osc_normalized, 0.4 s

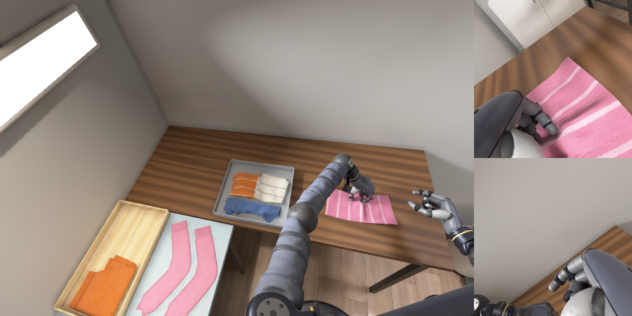R 529 -194 192, 44 88 -17, 90 -44 0, 21, tips 15 22 124, 15 72 125, 7 44 75, -10 40 66, -21 39 60. L 600 -70 15, -10 1 -99, 6 100 0, 19, tips 15 -23 124, 15 -70 125, 6 -43 72, -10 -39 65, -22 -39 58. Base. Camera 54 213 972, 58 24 -78, 21 -97 -14

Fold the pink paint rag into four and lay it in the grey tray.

[0.000, 0.000, 0.000, 0.000, 0.000, 0.000, 0.56, 0.000, 0.000, 0.000, 0.000, 0.000, 0.000, 0.000, 0.000, 0.000, 0.000, 0.000, 0.000, 0.000, 0.000, 0.000, -0.002, 0.000, 0.004, 0.000, 0.000, 0.000, 1.00, 0.010, -0.141, -0.032, 0.013, 0.132, -0.026, 0.000, 0.001, -0.018, 0.000, -0.008, -0.012, 0.004, -0.006, -0.009, 0.000, 0.000, 0.000]
